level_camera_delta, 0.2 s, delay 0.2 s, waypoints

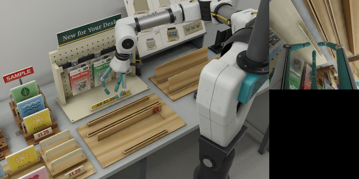R -92 976 1076, -21 98 1, -42 -8 -91, 31, tips 0 -23 200, 19 11 199, -19 11 199. Base. Camera 1048, 0 66 75, 100 0 0

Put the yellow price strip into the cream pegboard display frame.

R527461463500500499527t500486500i512507500m488507500 B500500500
